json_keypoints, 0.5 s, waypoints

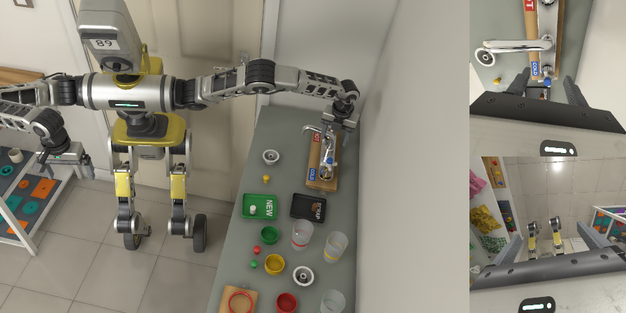R 388 -111 258, 0 0 -100, 0 -100 0, 110. L 122 703 173, 0 1 -100, 40 92 0, 66. Camera 1116 371 1190, -66 -1 -75, -3 100 2
{"right": {"points": [388.7, -110.8, 377.9, 388.6, -45.8, 257.9, 388.4, -175.8, 257.9]}, "left": {"points": [122.4, 702.2, 293.4, 139.2, 742.4, 173.6, 104.8, 663.4, 173.3]}}

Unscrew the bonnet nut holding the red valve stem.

{"right": {"points": [388.5, -110.7, 378.0, 388.6, -45.7, 258.0, 388.2, -175.7, 258.1]}, "left": {"points": [7.5, 725.9, 312.4, -5.2, 766.8, 192.3, 20.4, 684.5, 192.5]}}
